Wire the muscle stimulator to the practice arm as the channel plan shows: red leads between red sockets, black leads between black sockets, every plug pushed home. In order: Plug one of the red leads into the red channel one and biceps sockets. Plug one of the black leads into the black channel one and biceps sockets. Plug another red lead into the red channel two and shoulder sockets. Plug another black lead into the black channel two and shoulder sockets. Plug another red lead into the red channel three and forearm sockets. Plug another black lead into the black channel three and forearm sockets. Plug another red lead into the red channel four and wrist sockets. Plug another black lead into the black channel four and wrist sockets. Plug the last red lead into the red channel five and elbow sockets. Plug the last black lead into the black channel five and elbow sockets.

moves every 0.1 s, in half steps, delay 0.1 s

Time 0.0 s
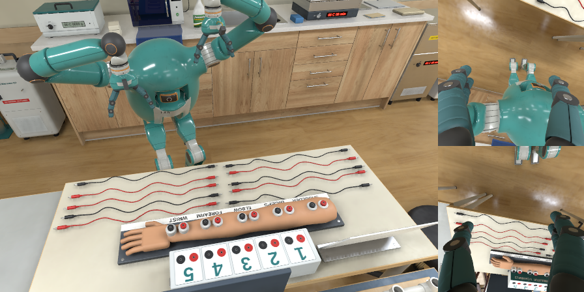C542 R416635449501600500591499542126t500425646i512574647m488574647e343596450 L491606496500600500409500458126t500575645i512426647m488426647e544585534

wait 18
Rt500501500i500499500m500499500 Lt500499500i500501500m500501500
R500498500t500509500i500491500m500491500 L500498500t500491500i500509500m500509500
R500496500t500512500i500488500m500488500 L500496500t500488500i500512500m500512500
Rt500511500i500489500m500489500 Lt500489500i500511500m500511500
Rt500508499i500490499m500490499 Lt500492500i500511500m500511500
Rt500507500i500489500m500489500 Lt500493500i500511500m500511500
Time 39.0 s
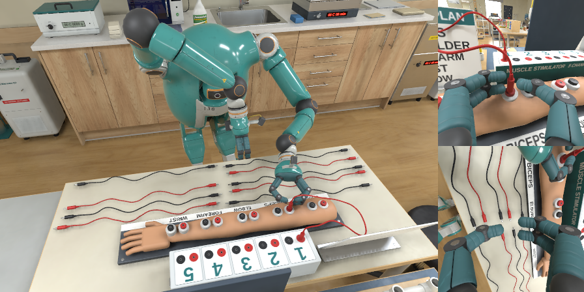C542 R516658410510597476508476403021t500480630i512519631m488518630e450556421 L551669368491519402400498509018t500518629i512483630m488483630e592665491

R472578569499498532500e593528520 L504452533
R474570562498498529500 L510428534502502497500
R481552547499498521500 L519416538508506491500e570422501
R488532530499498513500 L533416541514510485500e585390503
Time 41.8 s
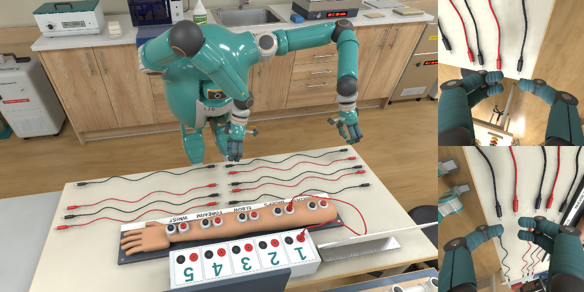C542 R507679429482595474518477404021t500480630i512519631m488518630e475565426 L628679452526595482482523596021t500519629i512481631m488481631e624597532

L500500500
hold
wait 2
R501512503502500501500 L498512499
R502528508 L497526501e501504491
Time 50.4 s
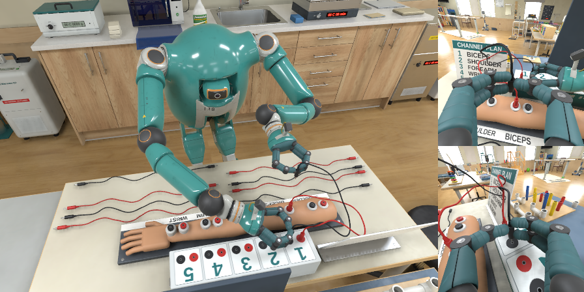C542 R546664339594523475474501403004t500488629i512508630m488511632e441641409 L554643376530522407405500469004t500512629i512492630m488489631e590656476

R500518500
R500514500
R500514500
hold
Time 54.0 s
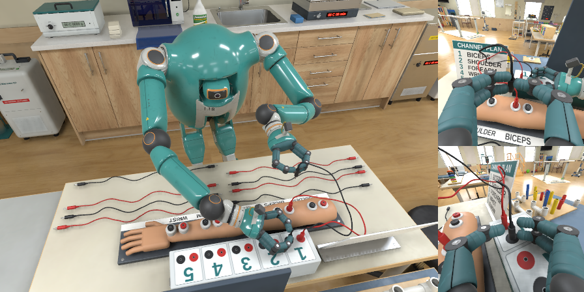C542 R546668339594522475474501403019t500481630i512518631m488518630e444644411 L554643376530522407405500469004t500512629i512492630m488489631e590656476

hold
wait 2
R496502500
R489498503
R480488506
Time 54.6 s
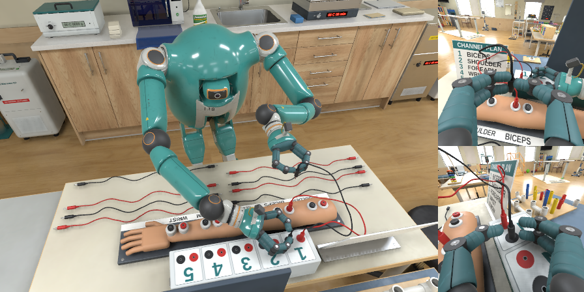C542 R546668339594522475474501403022t500480629i512519631m488519630e443645411 L554643376530522407405500469004t500512629i512492630m488489631e590656476

R471474508
R468448511501498503500e438466483
R466428514501498505500e430440476
R462414524500498512500e421410473
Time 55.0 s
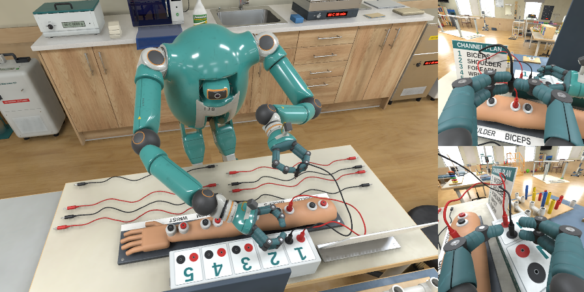C542 R540662341594523475474501403022t500480629i512519631m488519630e433642409 L554643376530522407405500469004t500512629i512492630m488489631e590656476

R457418539498498522500 L498502499
R445430555498496534500 L491502492
R434446570499494544500 L482504484e470514491
R425468576500494549500 L469520474e451526489
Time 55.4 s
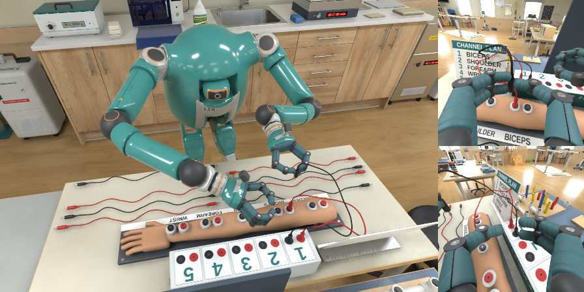C542 R531645349590536476476495403022t500480629i512519631m488519630e416617404 L553643375530522407405500469004t500512629i512492630m488489631e589656475

R424482578500494554500 L459534468e439536489
R426494579499494556500 L460550469e439540496
R428496580498494557500 L468560476e452536506
R428496583498494557500 L481558486e463534515
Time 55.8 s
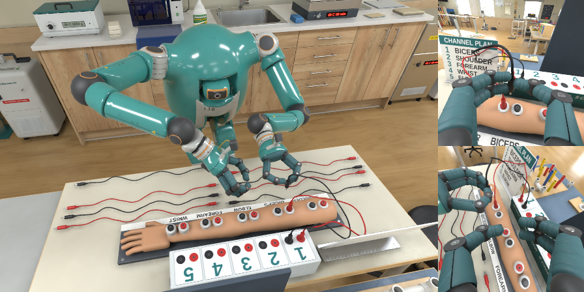C542 R514641365571567478483486402022t500480629i512519631m488519630e405590409 L545650369530522407405500469004t500512629i512492630m488489631e577663473

R428498583498494557500 L490550494e469534521
R428508580499494556500 L497534498e481524516
R429516578498494553500 L500516500e495510509
R430530579498494550500 Le501502503
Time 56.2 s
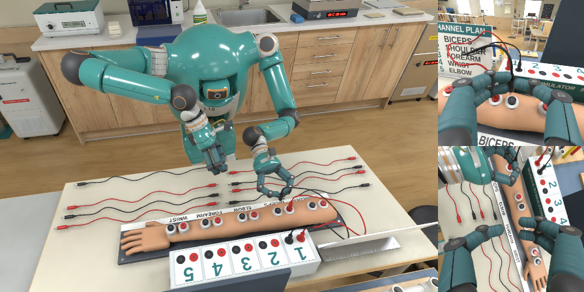C542 R498642382541589478494478403022t500480629i512519631m488519630e402578414 L543660367530522407405500469004t500512629i512492630m488489631e571669477

R432540580499494548500 L500502500
R432546580500496547500
R431546578499496544500
R435544573499496539500e530492493
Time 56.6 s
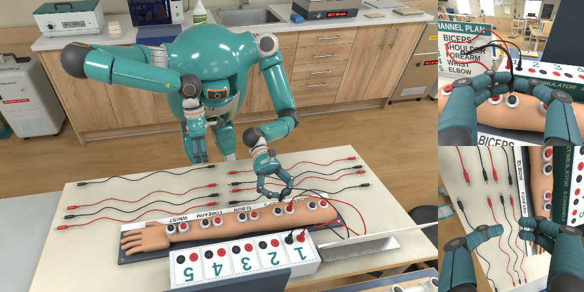C542 R482650399509597477505476403022t500480629i512519631m488519630e404575415 L543661367530522407405500469004t500512629i512492630m488489631e570670477

R442542565499496537500
R458530549499496528500
R474520531501498517500
R486510515
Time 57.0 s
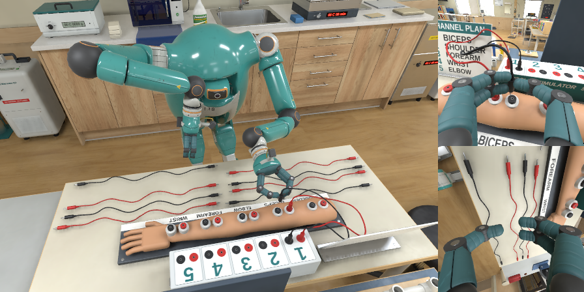C542 R469658413485596475515477404022t500480629i512519631m488519630e410574413 L543661367530522407405500469004t500512629i512492630m488489631e570670477

R497504505501500503500
R500500500
hold
L501502498
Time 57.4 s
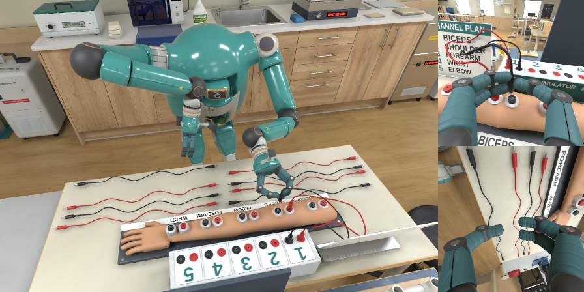C542 R467659414481595475516478404022t500480629i512519631m488519630e411574412 L543661367530522407405500469004t500512629i512492630m488489631e570670477

L499506497
L499510497502500501500
L498518496
L497522493501500503500e483514508
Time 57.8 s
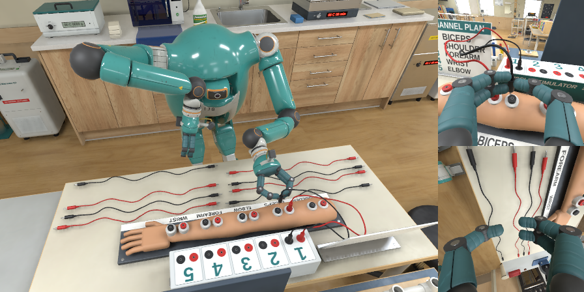C542 R467659414481595475515478404022t500480629i512519631m488519630e411574412 L543662367530522407405500469004t500512629i512492630m488489631e570670477

L497522493e478518513
L500516496e482516510
L501516498
L500518500
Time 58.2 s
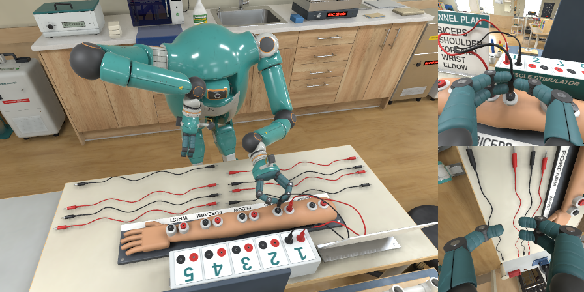C542 R467659414481595475515478404022t500480629i512519631m488519630e411574412 L542666365530523407405499469004t500512629i512492630m488489631e566673479

L500516500
L502514501500500500500
hold
hold
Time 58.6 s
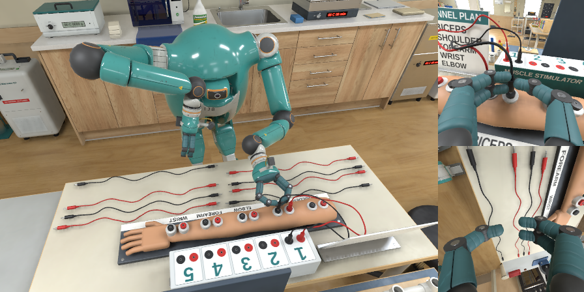C542 R467659414481595475515478404022t500480629i512519631m488519630e411574412 L542668365530522407405499469004t500512629i512492630m488490631e566674480

L502510501t500482487i500514491m500517490
L500516500t500480485i500516490m500519488
L500522500t500479485
L502528501t500479484i500516489e488512512
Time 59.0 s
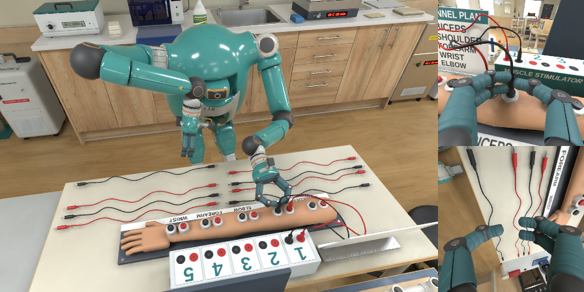C542 R467659415481595475515478404022t500480629i512519631m488519630e411574412 L542669365530522407405498469004t500512629i512493630m488490631e565674480

L502532501m500520488e483516516
R501500498 L502530501e482514515
L502534501
hold
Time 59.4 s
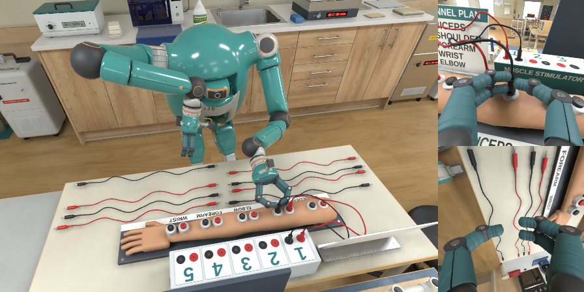C542 R467659415481595475515478404022t500480629i512519631m488519630e411574412 L542670365530521407405498469004t500512630i512493631m488489631e563676482

hold
L502526501
L502516501504500500500
L502508501502500501500
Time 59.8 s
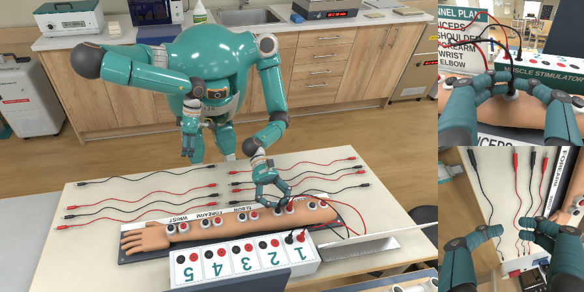C542 R467659415481595475515478404022t500480629i512519631m488519630e411574412 L542670365530521407405498470004t500512630i512493631m488489631e562676482

L502500501500500500500
L500498500
hold
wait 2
Lt500479484i500517489
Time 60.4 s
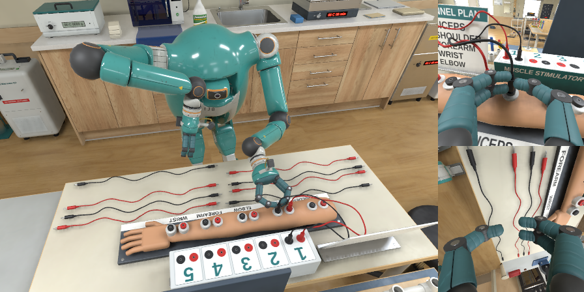C542 R467659414481595475515478404022t500480629i512519631m488519630e411574412 L542670365529522407405499470004t500512630i512493631m488490631e562676482

Lt500485489i500511492m500514491
Lt500497497i500498498m500502497
L500500500t500507501i500490500m500493499
L501500503t500508500i500488500m500491499
R502502501 L499498509502500501500t500509500i500489501m500491500
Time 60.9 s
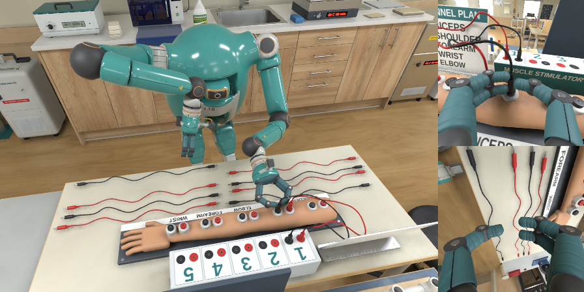C542 R467659414481595475515478404022t500480629i512519631m488519630e411574412 L542670365529521407405499470010t500514630i512488630m488487630e562676482

R512506503 L496492518t500504499i500495500m500496500
R526512504 L492480525i500499500
R549522509 L491456530t500499500e509500501
R570532512 L497434531504502498500e517490492
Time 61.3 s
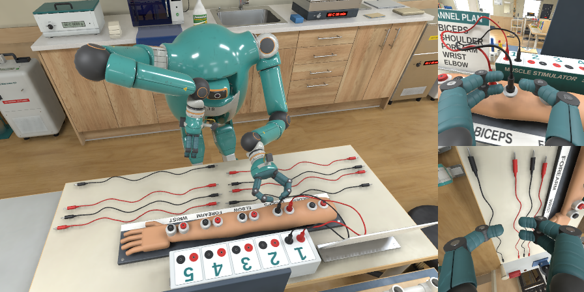C542 R471661415481595475515478404022t500480629i512519631m488519630e414574411 L541666369529522407405498470022t500520629i512481630m488481630e562677483

R588538514 L513422532509506494500e532480487
R597542514 L533416534513512489500e552470485
R600544517 L553426540522518483500e578460491
R600544517 L568438546528524477500e596450500
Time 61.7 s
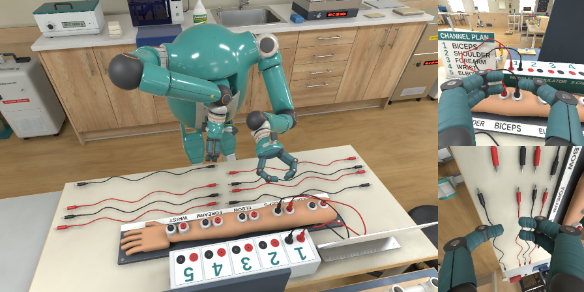C542 R490669418481595475515478404022t500480629i512519631m488519630e436579407 L545650377525528407403506476021t500520629i512481630m488481630e569673481

R591540516 L576456551532528475500e605444512
R580536514 L577472554535530474500e603442523
R558526509 L575484553535532474500e597440533
R536516506 L575492550535532474500e588438540
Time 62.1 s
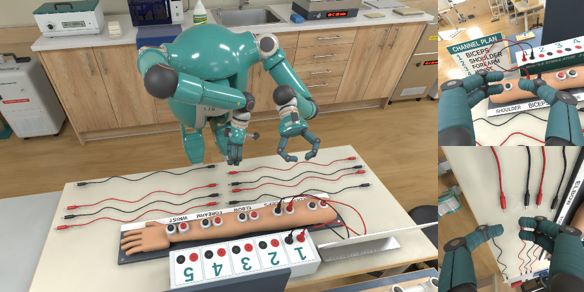C542 R508677422481595476515478404022t500480629i512519631m488519630e457587408 L561641388513545412404528500021t500520629i512481630m488481630e591662484

L575498550536530472500e579436543
R504502500 L575498550536530472500
L575498550536532472500
L575500550536532472500
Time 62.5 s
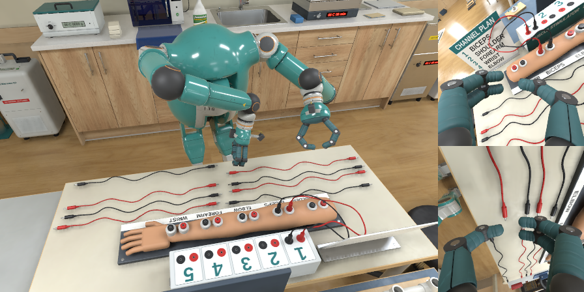C542 R511679422481595475515478404022t500480629i512519631m488519630e462589409 L577641400506565424415543530021t500520629i512481630m488481630e608648493

L575500550536530472500
L574506552535530474500
L572520551533528476500
L575536550532526475500
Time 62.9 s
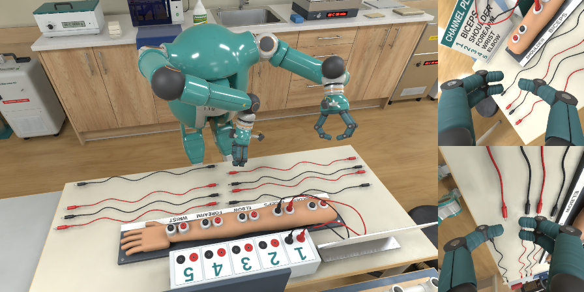C542 R511679422481595475515478404022t500480629i512519631m488519630e462589409 L593642411505581442434547559021t500520629i512481630m488481630e617636502

L573552549529526476500
L572566551527524479500
L572572551527522479500
L572572551527522479500
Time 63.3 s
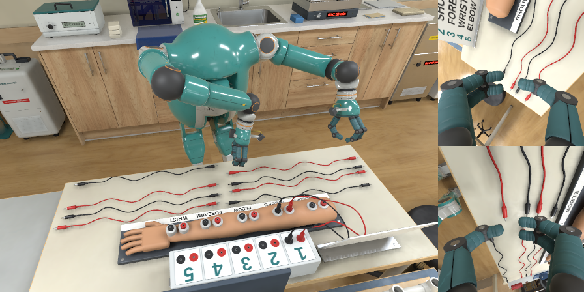C542 R511679422481595475515478404022t500480629i512519631m488519630e462589409 L608654423510590459454541579021t500520629i512481630m488481630e621631512

L570572550525524478500
L569572549525524478500
L565566547524522480500
L559558541523518481500
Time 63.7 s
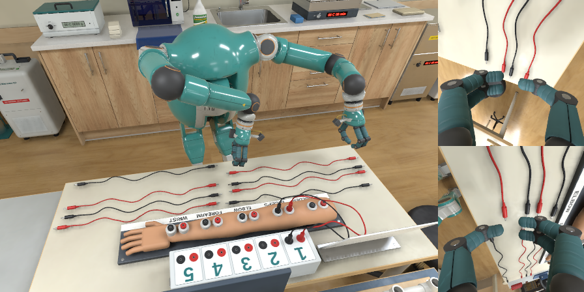C542 R511679422481595475515478404022t500480629i512519631m488519630e462589409 L624670434519595474475531592021t500520629i512481630m488481630e623629521

L542544531517514487500
L528528519510508492500
L513514510505504496500
hold
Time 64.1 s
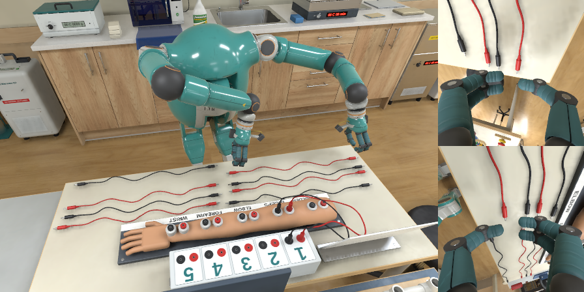C542 R511679422481595475515478404022t500480629i512519631m488519630e462589409 L632678440525595482485522596021t500520629i512481630m488481630e623628525

hold
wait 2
R500508500 L500508500
R500518500 L500520500
R497534501499500502500 L497536501
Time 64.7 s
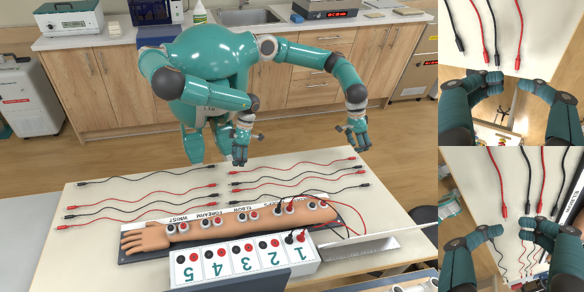C542 R511679422481595475515478404022t500480629i512519631m488519630e462589409 L632679440525595482486522596021t500520629i512481630m488481630e623628525

R497544501 L497544501498500499500
R500546500498500499500e513524501 L497546501
R500542500 L497542501
R500534500 L497532501
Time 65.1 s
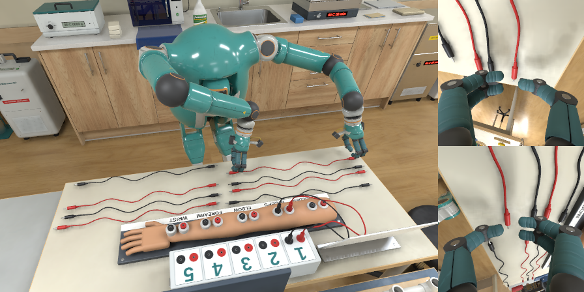C542 R511688422481595475515477404022t500480629i512519631m488519630e464594409 L632687440526595482486522596021t500520629i512481630m488481630e622632526

R499526502 L497526501
R500516500 L500518500
R500510500 L500512500
hold
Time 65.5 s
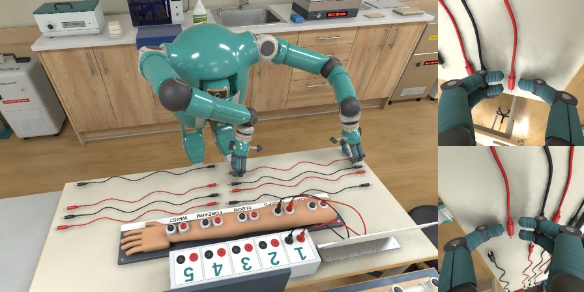C542 R511694423481595474515477404022t500480629i512519631m488519630e465598409 L631693440526595482486523596021t500520629i512481630m488481630e621635526

R500502500 L500500500
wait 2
L500500500
R500504500 L500504500
Rt500505500i500496500m500496500 L503506499t500496500i500504500m500504500
R499504497i500495500m500495500 Li500505500
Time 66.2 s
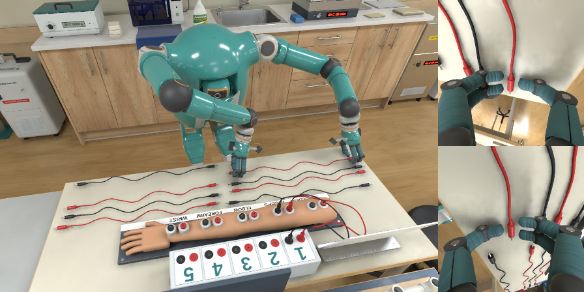C542 R511694423481595475515477404021t500481629i512519631m488519630e465599409 L631694440526595482486523596021t500519629i512481630m488481630e621636526

R499504497i500495500 L501506498i500505500m500504500
Rt500503501i500495500m500495500 Lt500497500i500505500m500504500
Rt500503501i500495500m500495500 Li500505500m500504500
Ri500495500m500495500 Lt500497500i500505500m500504500
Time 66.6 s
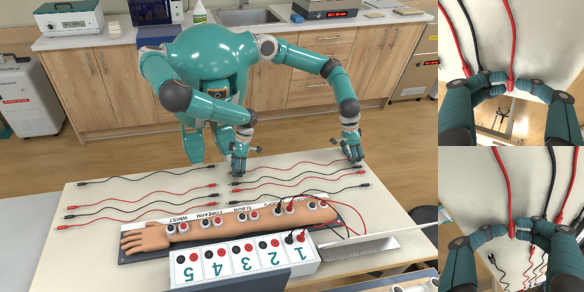C542 R511694423481595475515478404011t500485629i512513631m488513630e465599409 L632694440526595482486522596011t500515629i512487631m488486630e621636525

Rt500503500i500495500m500495500 Lt500497501i500505500m500504501
Rt500504500i500495500m500495500 Lt500497501i500505500m500504500
Rt500499500i500499500m500499500 Lt500501501i500501500m500500501
R499506497t500505497i500495497m500494497 L500506500t500496497i500504497m500504497
